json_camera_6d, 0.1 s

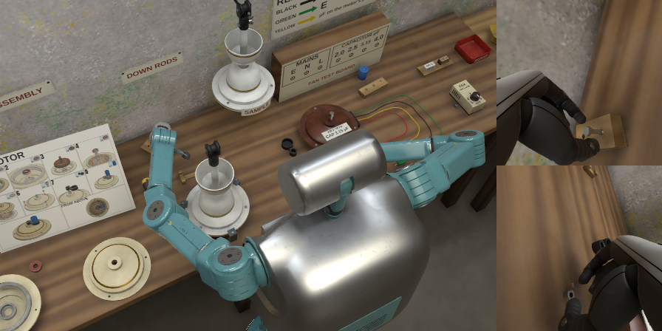R 263 6 1880, 9 32 94, -92 -34 21, 13, tips 17 27 107, 17 67 108, 6 43 74. L -297 -64 1867, -35 49 80, -4 85 -53, 14, tips 15 -27 124, 15 -67 125, 6 -43 74. Base. Camera 2452, 1 -53 -84
{"right": {"position": [0.263, 0.006, 1.880], "rotation": [-0.390, 0.884, -0.257, -0.916, -0.344, 0.206], "gripper": 0.013, "thumb": [0.017, 0.027, 0.107], "index": [0.017, 0.067, 0.108], "middle": [0.006, 0.043, 0.074]}, "left": {"position": [-0.297, -0.064, 1.867], "rotation": [0.935, 0.219, 0.278, -0.041, 0.846, -0.531], "gripper": 0.014, "thumb": [0.015, -0.027, 0.124], "index": [0.015, -0.067, 0.125], "middle": [0.006, -0.043, 0.074]}, "base": [0.000, 0.000, 0.000]}

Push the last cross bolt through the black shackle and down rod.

{"right": {"position": [0.263, 0.006, 1.880], "rotation": [-0.390, 0.884, -0.257, -0.916, -0.344, 0.206], "gripper": 0.013, "thumb": [0.017, 0.027, 0.107], "index": [0.017, 0.066, 0.108], "middle": [0.006, 0.043, 0.074]}, "left": {"position": [-0.297, -0.064, 1.868], "rotation": [0.935, 0.220, 0.278, -0.041, 0.846, -0.531], "gripper": 0.014, "thumb": [0.015, -0.027, 0.124], "index": [0.015, -0.067, 0.125], "middle": [0.006, -0.043, 0.074]}, "base": [0.000, 0.000, 0.000]}
